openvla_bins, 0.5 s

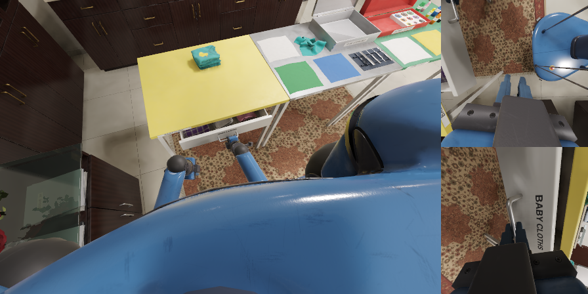R 54 -52 1021, -23 -35 91, -22 -89 -40, 10. L -125 122 825, 16 25 96, -1 97 -25, 19. Base. Camera 1637, -1 -42 -91

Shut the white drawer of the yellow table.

118 101 140 128 128 128 0 128 128 128 128 128 128 52 128 128 128
